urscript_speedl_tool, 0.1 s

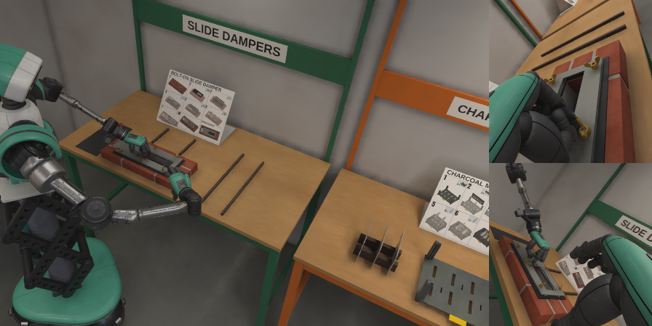R -205 1158 1166, -31 76 57, -35 -65 68, 96, tips 15 -8 124, 21 102 125, 4 103 125, -13 103 121, -27 98 105. L -390 1327 1519, 32 94 -12, -94 33 8, 0, tips 21 -45 80, 18 -45 123, 6 -44 74, -10 -40 66, -22 -39 60. Base. Camera 1397, 5 66 75, 100 -8 0

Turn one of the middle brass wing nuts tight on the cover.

speedl(in_tool([0.000, 0.000, 0.000, 0.00, 0.00, 0.00]), a=5) # right
rq_move(0) # right
set_thumb([0.000, 0.000, 0.000]) # right
set_index([0.000, 0.000, 0.000]) # right
set_middle([0.000, 0.000, 0.000]) # right
set_ring([0.000, 0.000, 0.000]) # right
set_little([0.000, 0.000, 0.000]) # right
speedl(in_tool([0.017, 0.004, -0.009, -0.02, 0.06, 0.16]), a=5) # left
rq_move(255) # left
set_thumb([0.000, 0.000, 0.000]) # left
set_index([0.002, -0.010, -0.007]) # left
set_middle([0.000, 0.000, 0.000]) # left
set_ring([0.000, 0.000, 0.000]) # left
set_little([0.000, 0.000, 0.000]) # left
set_base([-0.001, 0.002, 0.01])
